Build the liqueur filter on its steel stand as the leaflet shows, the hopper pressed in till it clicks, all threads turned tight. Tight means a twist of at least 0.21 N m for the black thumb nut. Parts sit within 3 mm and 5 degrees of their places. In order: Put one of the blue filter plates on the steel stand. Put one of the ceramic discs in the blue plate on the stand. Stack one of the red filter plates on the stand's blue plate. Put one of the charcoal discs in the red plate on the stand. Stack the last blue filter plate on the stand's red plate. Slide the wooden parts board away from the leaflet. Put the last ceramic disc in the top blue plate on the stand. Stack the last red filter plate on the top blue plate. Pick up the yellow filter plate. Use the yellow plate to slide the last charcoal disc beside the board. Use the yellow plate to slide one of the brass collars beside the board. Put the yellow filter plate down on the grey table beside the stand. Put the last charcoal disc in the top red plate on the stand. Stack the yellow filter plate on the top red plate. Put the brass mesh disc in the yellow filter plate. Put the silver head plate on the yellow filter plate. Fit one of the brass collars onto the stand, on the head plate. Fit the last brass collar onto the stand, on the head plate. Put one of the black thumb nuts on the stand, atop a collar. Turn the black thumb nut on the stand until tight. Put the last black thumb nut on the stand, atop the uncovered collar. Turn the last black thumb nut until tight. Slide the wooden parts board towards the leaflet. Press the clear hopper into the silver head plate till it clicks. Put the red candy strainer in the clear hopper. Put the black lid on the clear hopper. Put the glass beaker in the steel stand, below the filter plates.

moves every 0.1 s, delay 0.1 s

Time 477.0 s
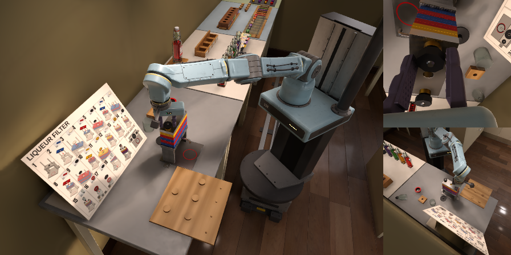C545 R474664416500600500402500481035e549623448

R504501495500448499500
R506500495500446500500
R507500496501447500500
R507500497501448500500e508489493
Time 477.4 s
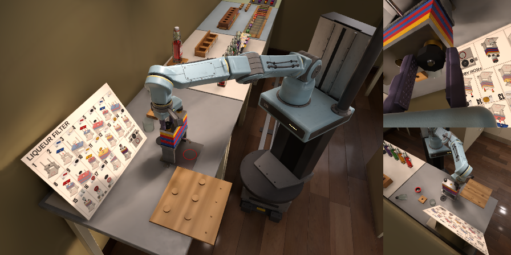C545 R476664414500600499445500416035e550620447

R507500498500448499500e509488495
R508499500500447499500e509485497
R507499502500447500500
R507500503500448500500
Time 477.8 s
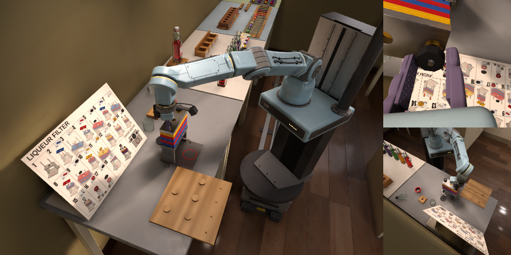C545 R479664413500600500512500401035e554615446

R506500504501448499500
R505500506501446499500
R504500507500446500500
R503500508500446500500
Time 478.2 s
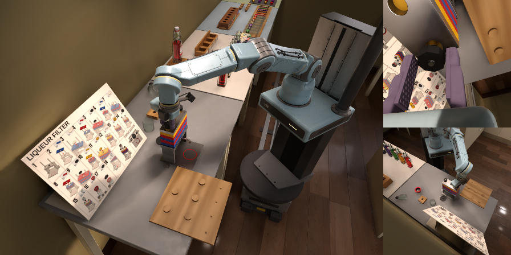C545 R481664414500600500579500438035e556608448

R501500507500447499500
R499500507500447499500
R498499507500453500500
R498499504500474500500
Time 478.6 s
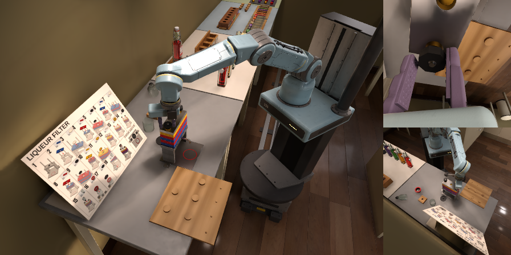C545 R482664418500600500597500524035e555603453

R498501500500492500486
R498501499
R499500499
hold
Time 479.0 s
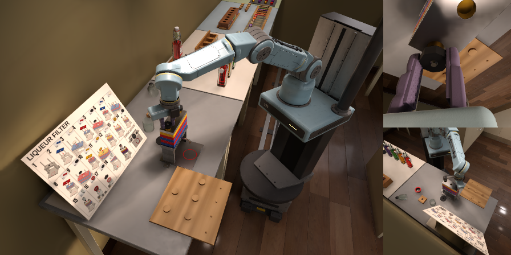C545 R481664418500600500589500546027e554603454

R499500499500503500500
R500500498500514500492e502503494
R500500497500527500500
R500500495500540500500
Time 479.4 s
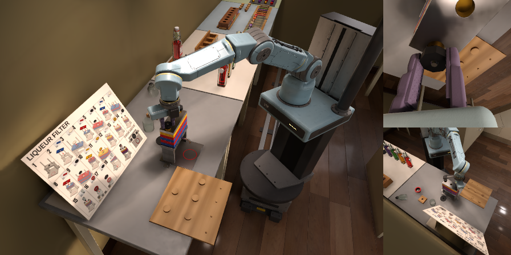C545 R481664418500600500592500538027e554604453

R499500494499550501500
R498500494500555501500
R497500494500556501500
R496500495500554501500
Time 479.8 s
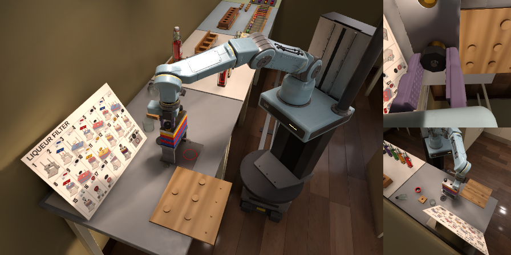C545 R482664416501600500595499470027e555607449

R495500495500554502500
R494499496501555502500
R493499498501555502500
R493499499501554502500
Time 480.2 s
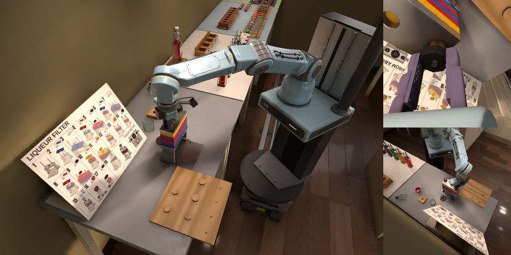C545 R480664414501600499553499415027e554612447

R493499500501554502500
R493499501501554501500e495516499
R494499503501554501500e495514499
R494499504501553501500
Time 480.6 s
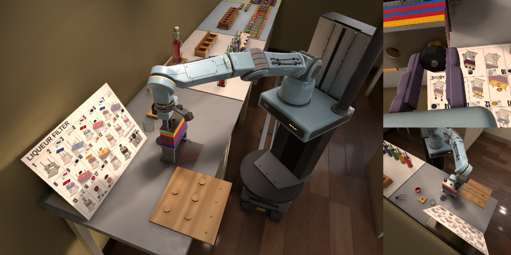C545 R477664414501600499473500404027e552618446

R495499505501554501500
R496499505501554501500
R498499506501553501500
R499499506501554501500
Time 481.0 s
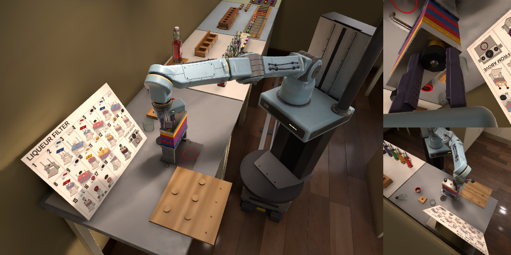C545 R475664415501600499412500453027e550622447

R500499506501555501500
R501499506501554501500
R502499505501547501500
R501499503501528501500
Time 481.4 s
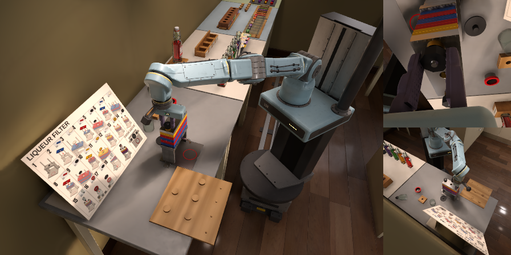C545 R475664418501600500409501541027e552621445

hold
R500499500500502501500
hold
hold
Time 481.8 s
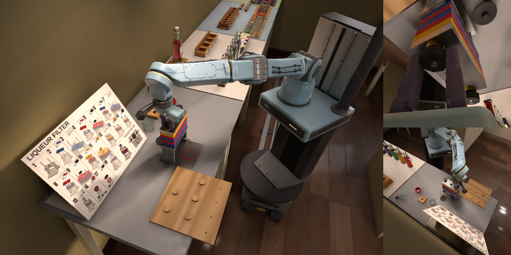C545 R476664419501600500421501561027e553620443

R500499500500506501500e503503495
R501500501500512501500
R501500501500518501500
R502500502501523501500
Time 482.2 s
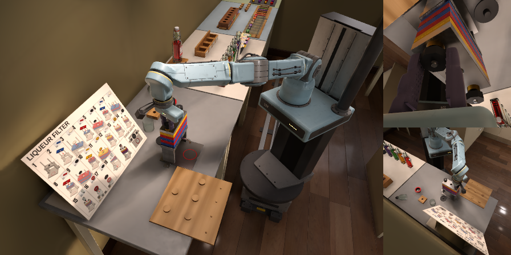C545 R476664419501600500425501566027e553621442

R502500502501526501500
R502500501501524501500
R501499501501516501500
hold
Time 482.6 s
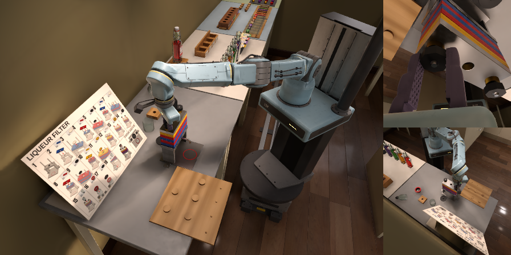C545 R477664420501600500454501589027e555621440

R500499500
hold
hold
hold
R501500500500507501500
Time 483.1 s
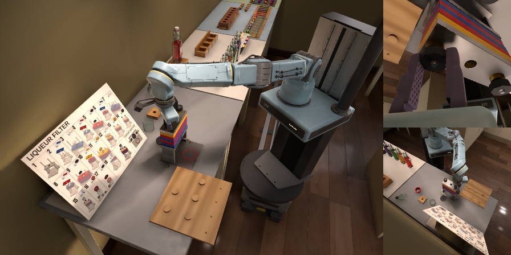C545 R477664420501600500458500591027e555621440

R501500500500513501500
R502500500500521501500
R503500500500525501500
R502500500500518500500
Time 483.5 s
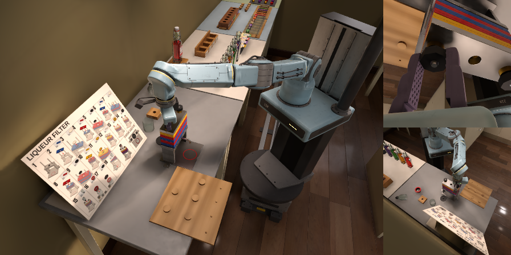C545 R478664420500600500479500598027e556622439

hold
hold
R500500500500501500511
hold
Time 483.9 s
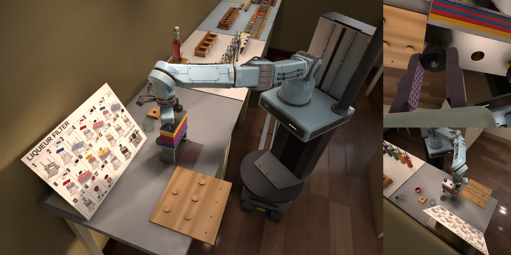C545 R478664420500600500489500599027e557622438

hold
hold
hold
R500500501
R500498502500499500504
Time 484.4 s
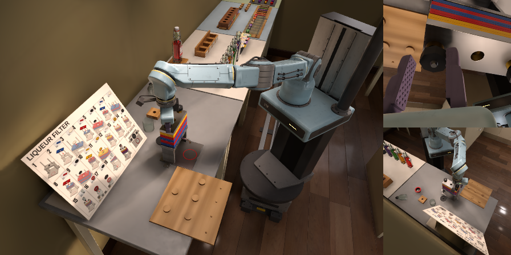C545 R478664420500600500489500599038e557622438

R500491502500497500500
R501484500500493501500
R508482493500480503500
R516484486500466504500
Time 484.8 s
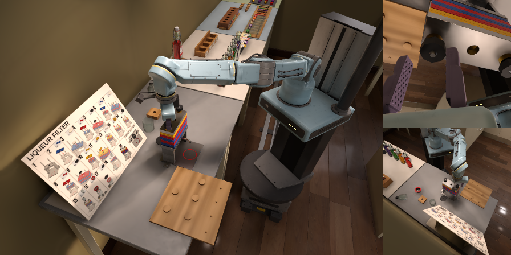C545 R478660421499600500480500598042e557620438

R523493481500460505500
R525504480501458505500e536483478
R525511479502458505500e535487480
R525513478503458506500
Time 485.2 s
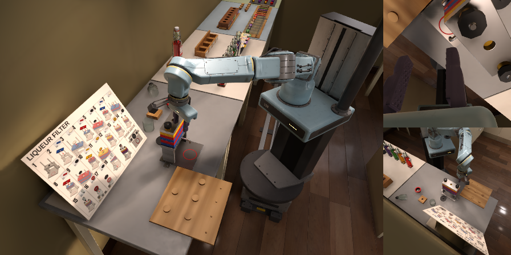C545 R487658414493600497434497575042e570611431

R524514480504459506500
R524515480504459506500
R523517480505459507500
R523517481506460507500
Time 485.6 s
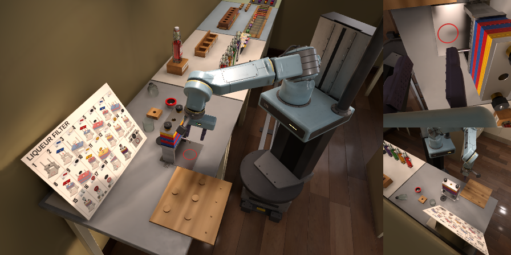C545 R498664405485599495403486521042e584605425

R523518481507459507500
R522519481508459507500e521493495
R522520482508459507500e518495495
R520522483509460508500e515495497
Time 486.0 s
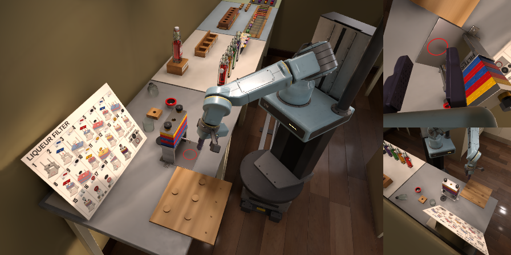C545 R509673395476597492415475453042e594600423

R519523484510460508500e512496498
R519525484511460508500
R517527486511460509500
R514529488512461509500
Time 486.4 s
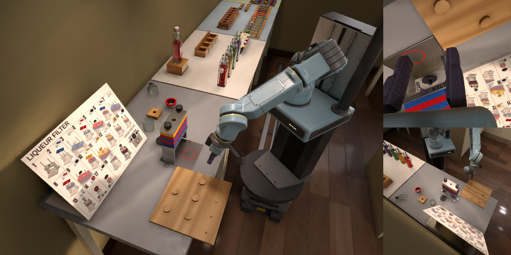C545 R516682389470595490454477414042e600599422

R511530491513462509500
R508532493513463509500
R504526496511470507500
R502518498508480505500
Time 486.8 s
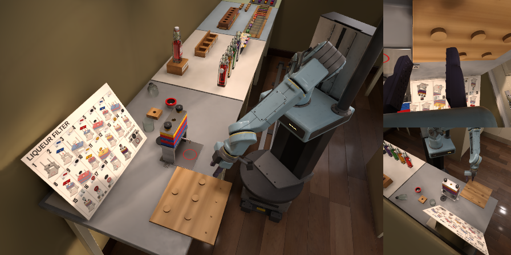C545 R522697385462592488518494402042e599600421

R500509499504490503500
R500503500
hold
hold
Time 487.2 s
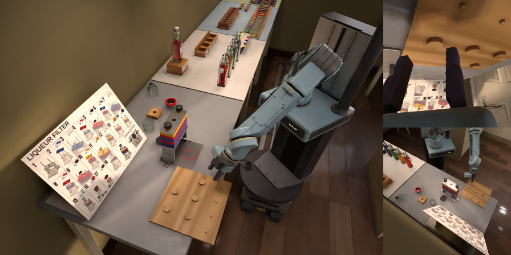C545 R522701385460591487531500405042e597602421

R493504499500500500494
R485508498
R477514498
R474517498
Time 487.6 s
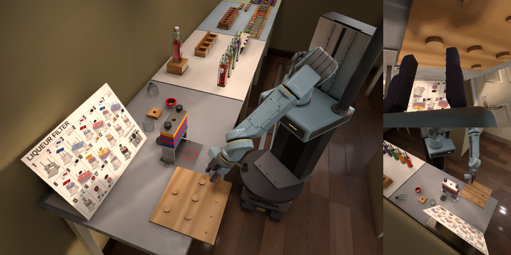C545 R519702384460591487531500405036e594604421

R482517499
R494513499
R500507499
R500503500
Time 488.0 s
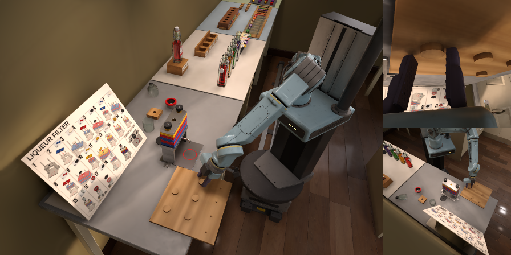C545 R511709383460591487531500405036e588612420

hold
R500499500500500500483
hold
R500500500
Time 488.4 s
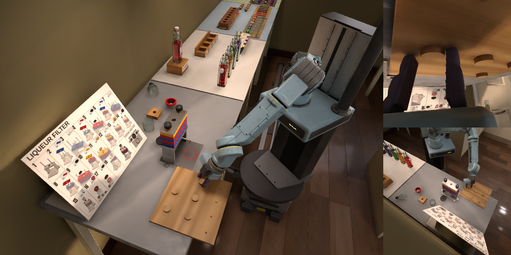C545 R511710383460591487531500405035e587612420

hold
hold
hold
R500500498500500500491
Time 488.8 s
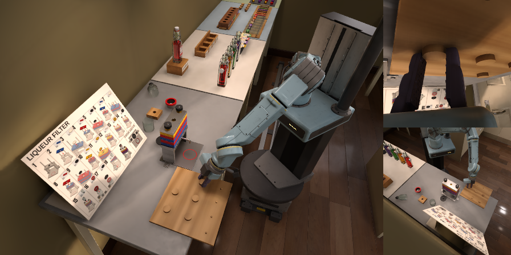C545 R511710384460591487531500405025e587612420

R497500492
R492500486
R485500482
R479499483499500500500
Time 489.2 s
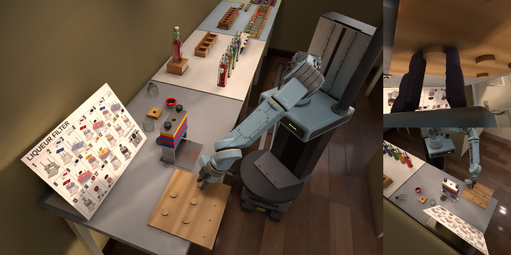C545 R509710380461591488531501405025e587615418

R474499489
R471499496
R471499502
R472499504
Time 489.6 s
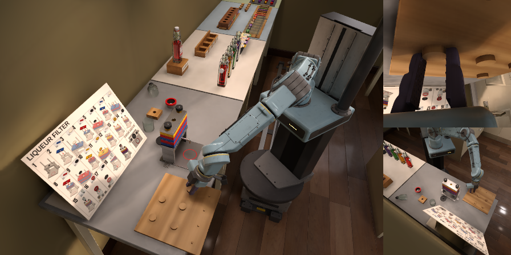C545 R499710375461591488531500405025e580623419

R473499504
R475500503
R476499503
R478499503
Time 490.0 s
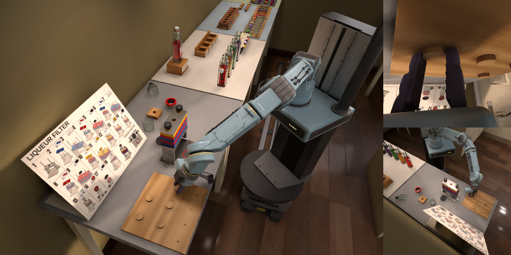C545 R486710377461591487531500405025e571630422

R481499502
R485499501
R492499501
hold
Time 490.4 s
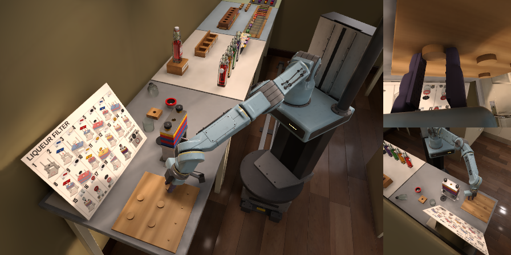C545 R479710378461591487531500405025e564637426

R500499500
hold
R500500500500500500511
hold
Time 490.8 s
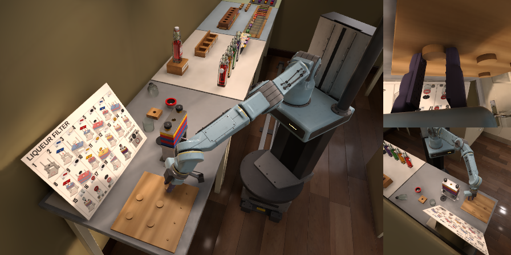C545 R479709378461591487531500405025e564638426

hold
R500500500
hold
R500500499
R501498498
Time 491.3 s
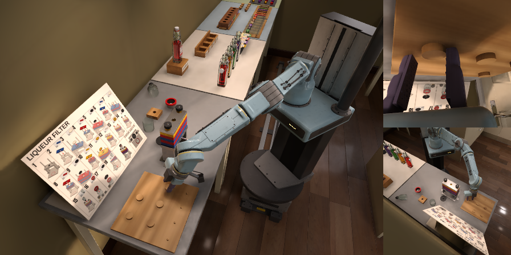C545 R479709378461591487531500405036e564638426

R501490498
R500480499
R499465501
R498454503
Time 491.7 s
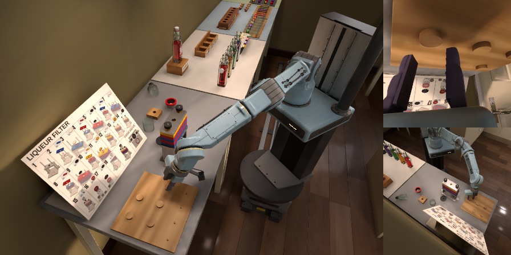C545 R479703377461591487531500405036e564636427

R497448506
R495448510
R493449515e501474509
R490452520500501500500
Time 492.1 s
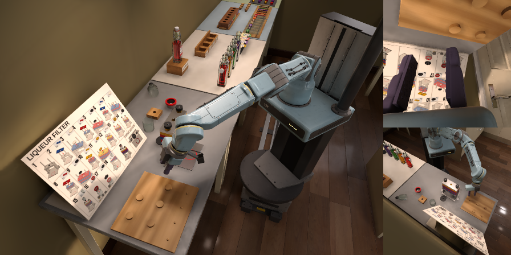C545 R477681381461591487531500405036e565623429

R487457527499506499500
R484464534497511497500
R480473541497514496500
R478483545497515496500
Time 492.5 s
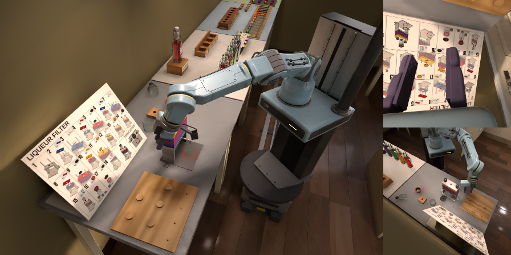C545 R471663393462592489520497402036e563614436

R478493546497516497500
R477498549497516497500
R478501550497515497500
R480503551497515497500
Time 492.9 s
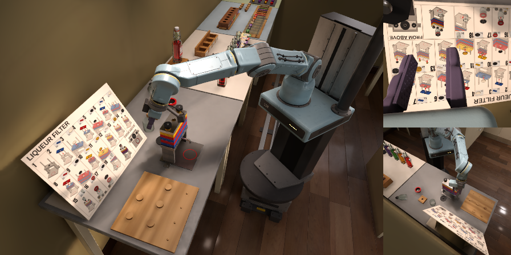C545 R461660414465593494497492400036e556612445

R482503552497516498500
R483503552498516498500
R486504552498516498500
R489504552498515498500
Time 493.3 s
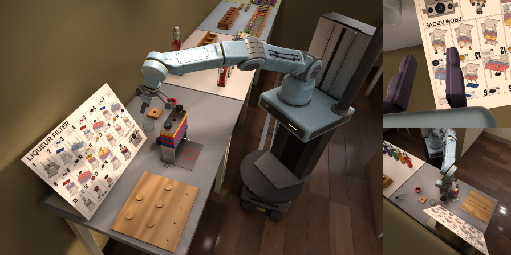C545 R453661434467594498476489404036e550611454

R491503554498516498500
R492504555498516498500e491500517
R494504554498516499500
R497503553498516499500
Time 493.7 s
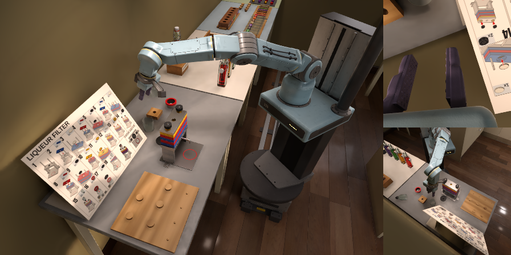C545 R448663460470595503451487414036e546610462

R499502554499515499500
R500504554499515499500
R501506555499516499500
R501508553499516499531
